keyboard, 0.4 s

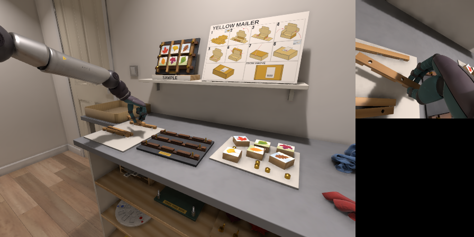R -206 245 774, 0 100 0, 81 0 58, 11, tips 14 33 124, 24 58 126, 7 59 125, -10 42 57, -22 41 51. Base. Camera 1153, 0 30 96, 100 1 0

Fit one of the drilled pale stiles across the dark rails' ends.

> d23 s25 e16 x11 ring -1 1 -1
